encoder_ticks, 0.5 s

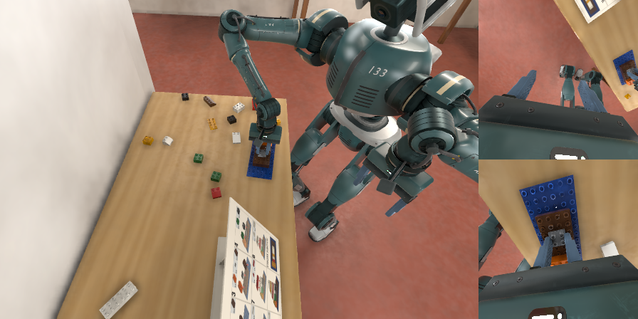R joints 101 29 -123 119 85 -62 41, 352 -103 49, 0 0 -100, 74 -67 1, 25. L joints 104 69 -75 118 108 -111 53, 357 298 304, 1 -1 -100, -1 -100 1, 82. Torso joints 325. Base. Camera 782 373 815, -34 -51 -79, -84 54 2
3197,2377,649,3406,3011,1347,2518,25,3228,2828,1193,3391,3280,784,2653,82,325,0,0,2048

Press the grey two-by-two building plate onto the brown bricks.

3189,2377,647,3404,3005,1354,2519,1,3228,2828,1193,3390,3280,784,2652,82,324,0,0,2048
